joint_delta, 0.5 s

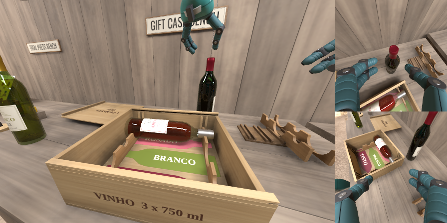R joints 55 66 -22 111 -79 73 -111, 472 -160 268, 26 66 -71, 94 -33 4, 79, tips 0 -49 145, 12 47 147, -12 48 147. L joints 96 44 -58 83 -115 73 -49, 654 51 332, 65 -23 -72, -34 -94 0, 60, tips 0 39 145, 12 -38 146, -12 -38 147. Torso joints 481. Base. Head 19 21. Camera 196 29 256, 89 30 -35, 32 -95 0

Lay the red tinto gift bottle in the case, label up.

R484517516498523506500501t500500500i500500500m500501500 L503488498487494491496501t500500500i500500500m500499500 B500500500 E499500
